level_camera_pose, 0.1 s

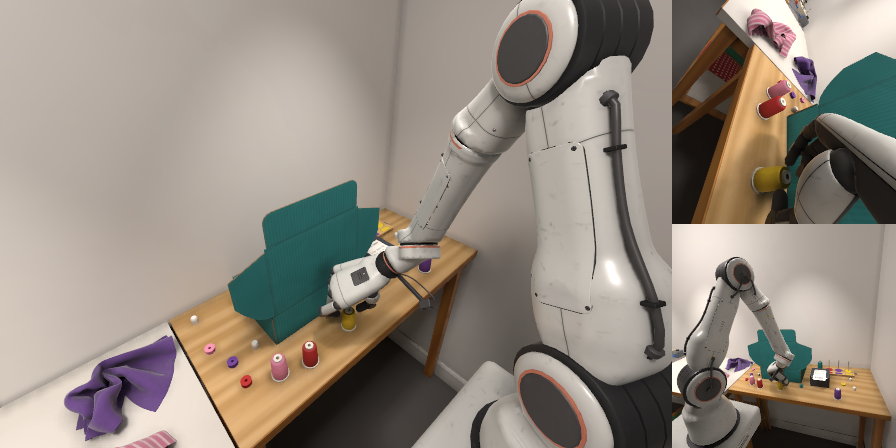R 22 629 559, -10 93 35, -96 0 -28, 24, tips 24 35 154, 24 98 157, 9 62 105, -14 57 94, -30 55 84. Base. Camera 675, -1 53 85, 100 1 0
R506657390490593535404500472024t500500500i500500500m500500500r500500500l500500500 B500500500

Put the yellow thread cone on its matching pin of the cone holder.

R506657389490593535404500472018t501506500i501495500r500501500
